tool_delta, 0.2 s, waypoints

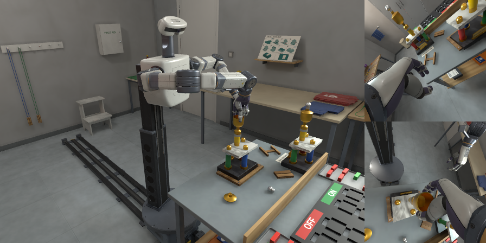R 280 469 1139, 1 96 -27, -3 27 96, 55, tips 15 12 124, 24 81 126, 6 82 126, -10 40 61, -21 40 56. L 371 572 1473, 0 100 0, -68 0 73, 35, tips 15 -22 124, 24 -72 125, 6 -72 126, -10 -40 66, -21 -39 60. Base. Camera 775, -1 38 92, 100 3 0

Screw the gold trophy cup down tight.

R498500500500516557486t500510499i499493500m500494499r500500498l501500499 L500500501500500501501t500501500i500500500m500500500r500500500l500500499 B500500500
